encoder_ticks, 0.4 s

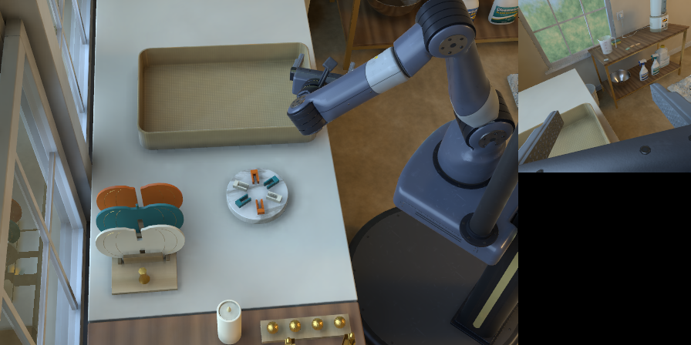R joints -48 32 94 -60 98 -50, 419 118 279, 37 -88 -31, -92 -40 5, 110. Torso joints 470. Base. Camera -193 1211 1673, 33 -45 -83, -79 -61 2
1502,2409,3123,1363,3167,1476,110,470,0,0,2048

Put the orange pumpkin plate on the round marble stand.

1502,2409,3123,1363,3167,1475,110,470,76,-11,2048
